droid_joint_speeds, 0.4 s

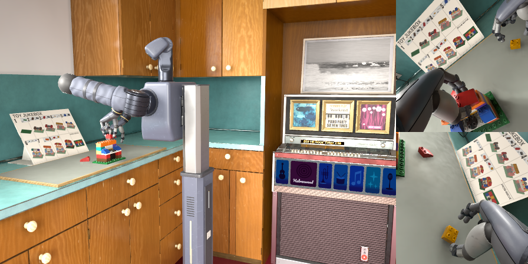R joints 96 61 -110 101 100 -38 -17, 547 -239 69, 1 0 -100, 63 77 0, 54, tips 15 12 124, 24 81 125, 6 81 126, -10 40 66, -21 39 60. L joints 106 13 -102 125 64 -89 115, 412 -22 144, 0 0 -100, -100 -2 0, 26, tips 15 -25 124, 24 -65 126, 7 -67 125, -10 -41 57, -22 -41 51. Torso joints 745. Base. Camera -809 1490 413, 42 -90 -13, -91 -42 -1

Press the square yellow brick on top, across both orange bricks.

[-0.05, -0.01, -0.02, -0.01, -0.05, 0.06, 0.04, 0.52, 0.000, 0.014, 0.000, -0.002, -0.005, 0.000, 0.000, -0.005, -0.003, 0.000, 0.000, 0.000, -0.001, 0.000, -0.003, -0.02, -0.01, -0.01, -0.01, -0.02, -0.02, 0.07, 0.88, 0.000, 0.000, 0.000, 0.000, 0.000, 0.000, 0.000, 0.000, 0.000, 0.001, -0.006, -0.003, 0.000, 0.000, 0.000, 0.000, 0.000, 0.000, 0.000]
